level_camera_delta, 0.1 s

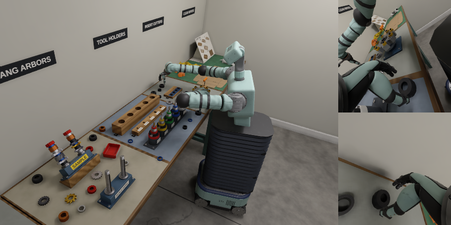R -9 945 1979, 0 100 0, -54 0 84, 62, tips 13 2 105, 20 77 105, 6 77 105. L 288 948 1538, 0 100 0, 4 0 -100, 61, tips 13 -2 104, 20 -76 105, 6 -76 106. Base. Camera 1002, 3 55 84, 100 -6 0

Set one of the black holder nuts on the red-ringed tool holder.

R500500500500500500501t500499500i500501500m500500500 L499525501500500500501t500501500i500500500m500500500 B500500500
